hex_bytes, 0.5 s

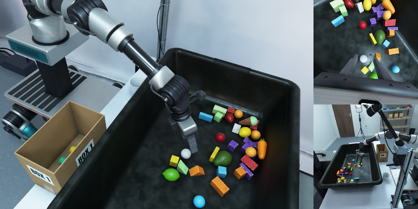R 168 725 509, 32 95 1, 33 -10 -94, 62. Camera 1376, 4 72 69, 100 -6 0

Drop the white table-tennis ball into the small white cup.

7FC7F9816800800800836
